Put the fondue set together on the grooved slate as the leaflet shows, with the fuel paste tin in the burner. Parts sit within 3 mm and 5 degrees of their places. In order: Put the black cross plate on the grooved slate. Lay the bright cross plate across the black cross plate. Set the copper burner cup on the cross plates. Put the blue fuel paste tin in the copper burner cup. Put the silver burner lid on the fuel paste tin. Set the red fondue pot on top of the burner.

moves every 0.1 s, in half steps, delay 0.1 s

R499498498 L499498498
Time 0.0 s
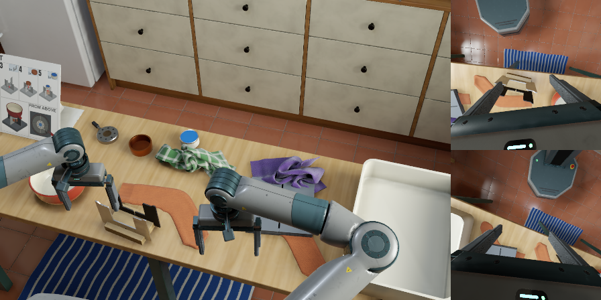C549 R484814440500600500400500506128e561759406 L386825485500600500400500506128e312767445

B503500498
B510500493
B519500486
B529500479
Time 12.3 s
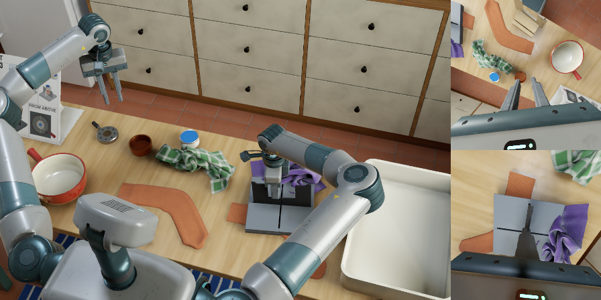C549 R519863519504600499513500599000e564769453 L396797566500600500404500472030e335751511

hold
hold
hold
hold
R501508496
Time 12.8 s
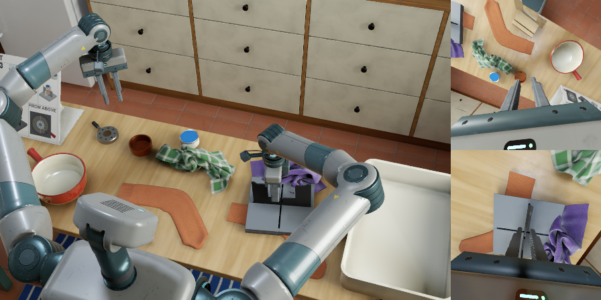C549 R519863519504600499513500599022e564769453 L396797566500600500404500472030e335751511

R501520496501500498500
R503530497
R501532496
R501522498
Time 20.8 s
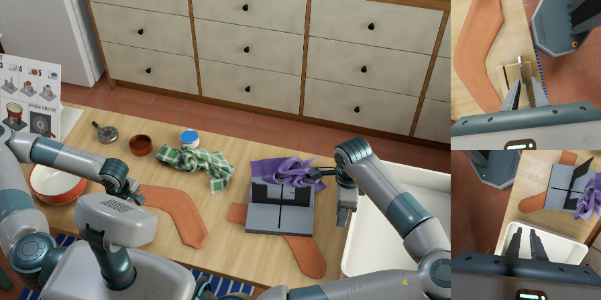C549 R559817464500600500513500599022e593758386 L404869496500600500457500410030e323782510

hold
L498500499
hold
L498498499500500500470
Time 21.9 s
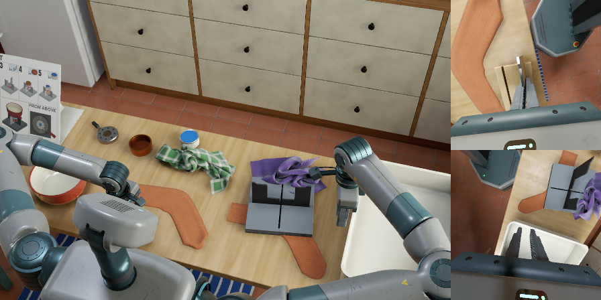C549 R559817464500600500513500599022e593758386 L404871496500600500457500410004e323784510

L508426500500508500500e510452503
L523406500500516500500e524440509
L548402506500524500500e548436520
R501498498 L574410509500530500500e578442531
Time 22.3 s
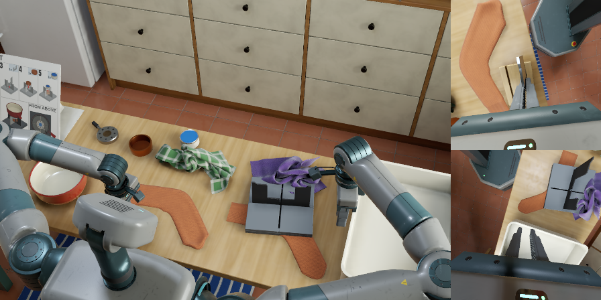C549 R559817464500600500513500599022e593759386 L405862497501600500454500411004e323778510

L599430512500536500500e603454540
L613446514502542501500e617460542
L621460514502542501500e628472539
L629466515502538501500e634480535
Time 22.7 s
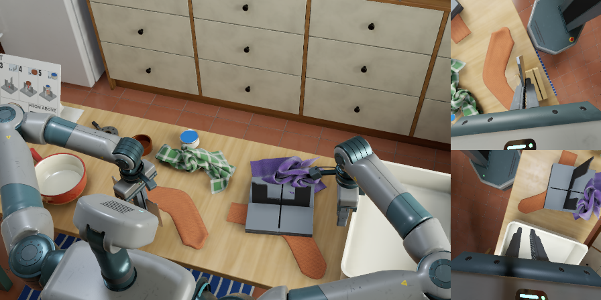C549 R559817464500600500513500599022e593759386 L420849499500600500437500422004e338769516

L633470516500536500500e636482527
L635472516501534498500e636486519
L637474517501534498500e634488512
L635474516502534499500e632490505
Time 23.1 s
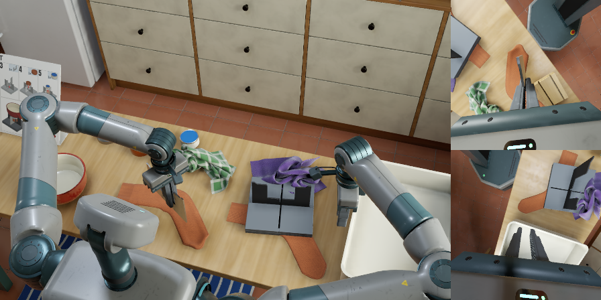C549 R559817464500600500513500599022e593759386 L442845502499600499422499438004e361765521

L635474516502534499500e632496499
L634474518502532499500e627500493
L634474518501532498500e627502487
L634476518501534498500e625500480
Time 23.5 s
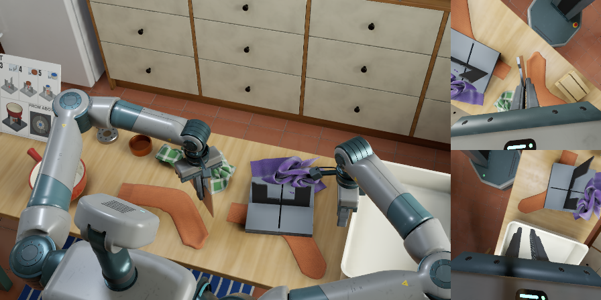C549 R559817464500600500513500599022e593759386 L466841505499600499411499455004e383764521

L634474518503534497500e629502473
L634474518503534497500e627502466
L634476518503534497500e631506459
L632478518502536499500e629506450
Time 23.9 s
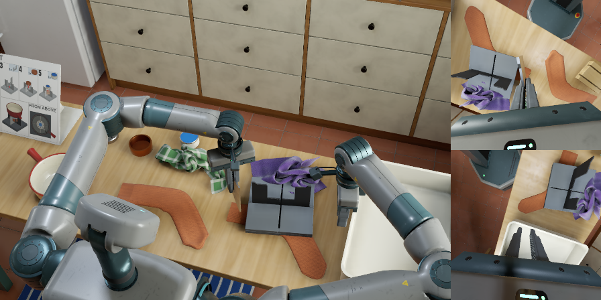C549 R559817464500600500513500599022e593759386 L489837508499600499404499473004e404764518

L622486517502540499500
L612498516502542499500
L600528515502540499500
L587556515503534497500
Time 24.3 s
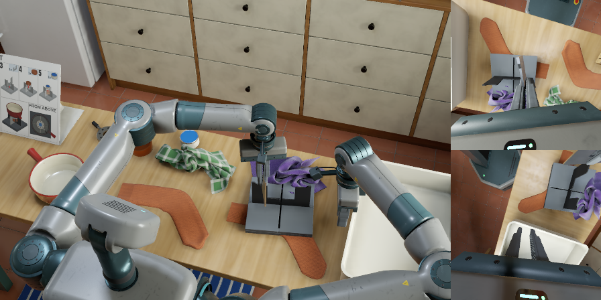C549 R559817464500600500513500599022e593759386 L511835511499600499400499496004e426766509

L557582510503522497500
L527592506503512497500
L505586504502506499500
L497570503
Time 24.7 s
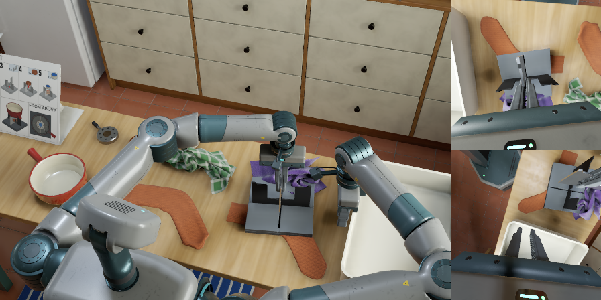C549 R559817464500600500513500599022e593759386 L523847513500600499401500512004e438775502

L496542501
L496520499
hold
hold
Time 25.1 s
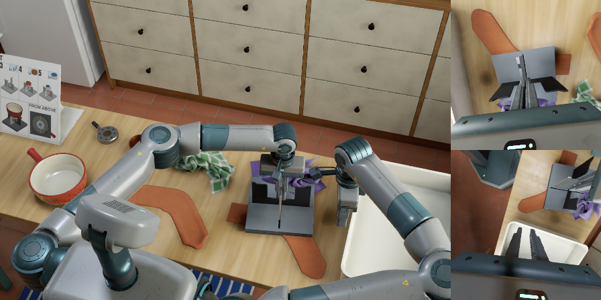C549 R559817464500600500513500599022e593759386 L523857513500600499401500513004e438781502

hold
hold
hold
L496494499
hold
hold
L496494499
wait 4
L496504499502500499500
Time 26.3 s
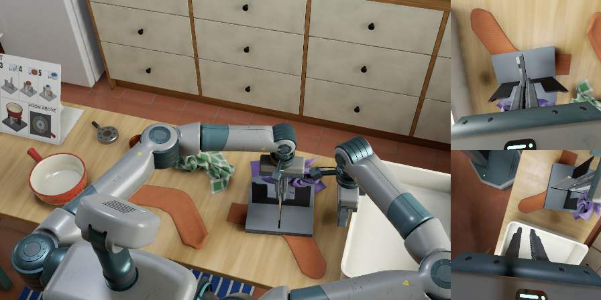C549 R559817464500600500513500599022e593759386 L523857513500600499401500513004e438781503

L497516497
L497526497
L499528498
L498528499
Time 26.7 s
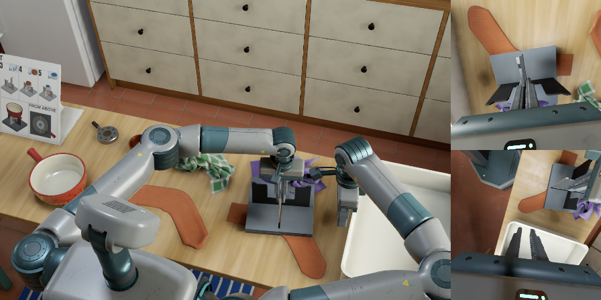C549 R559817464500600500513500599022e593759386 L523861513500600500401500513004e438782503

L496528499
L496526499
L496526499
L498522499
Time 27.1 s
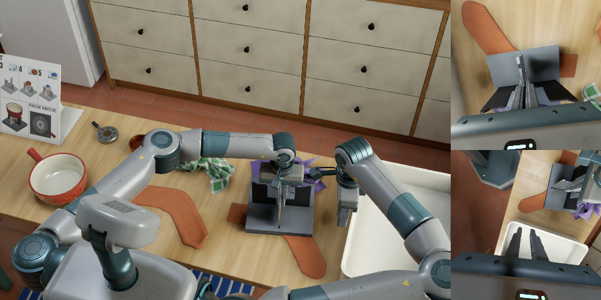C549 R559817464500600500513500599022e593759386 L523866513500600500401500513004e438786502

L498520499
hold
hold
L496498499502500499500
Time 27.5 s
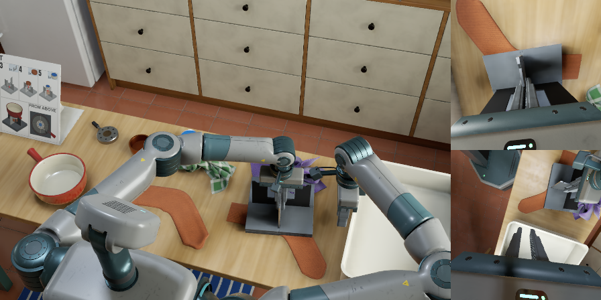C549 R559817464500600500513500599022e593759386 L523870513500600500401500513004e439788502

hold
hold
hold
L498494499
L498492499
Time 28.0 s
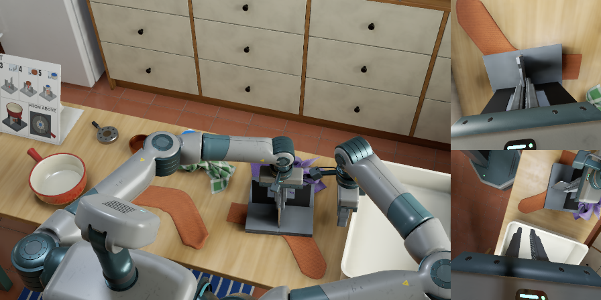C549 R559817464500600500513500599022e593759386 L523870513501600500401501513004e438788502

L497492497
hold
L497492495
L497494495
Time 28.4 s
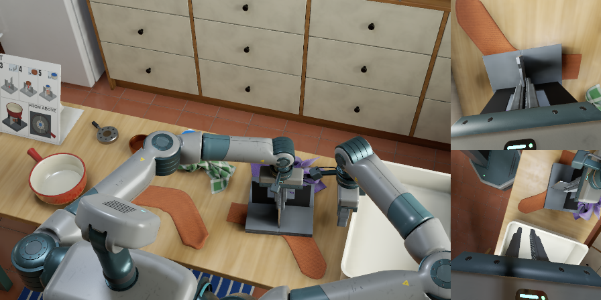C549 R559817464500600500513500599022e593759386 L523870513501600501401500513004e438788502

hold
L498498499
hold
L498500499
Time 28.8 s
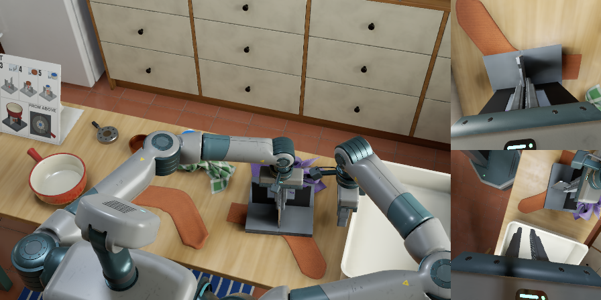C549 R559817464500600500513500599022e593759386 L523870513501600501401501513004e438788502

hold
hold
L496500499502500501518
hold
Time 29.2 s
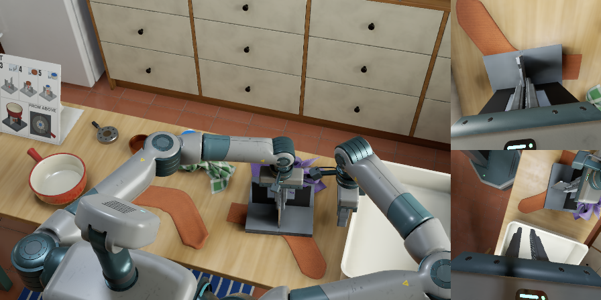C549 R559817464500600500513500599022e593759386 L523870513501600500401501513004e439788502

hold
hold
L498494499
L498474499
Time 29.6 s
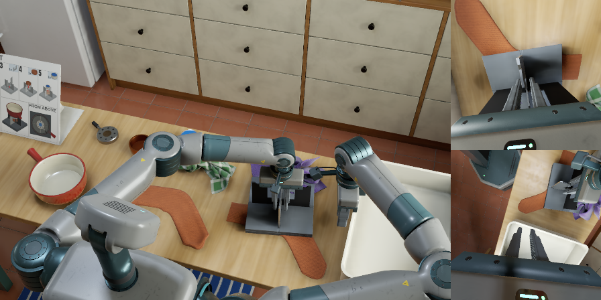C549 R559817464500600500513500599022e593759386 L523870513500600501401500513022e439788502

L499448498
L497420497
L497404497
L495394496
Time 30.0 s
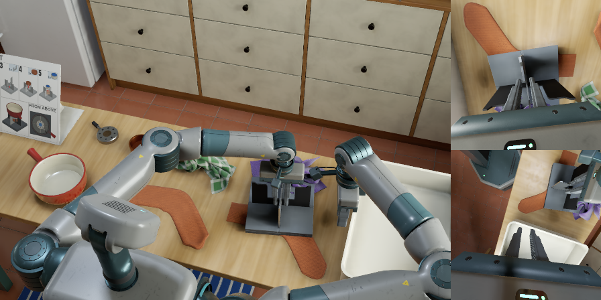C549 R559817464500600500513500599022e593759386 L523861513500600501401500513022e438784502

L494390492
L488392471
L479398444
L469410420
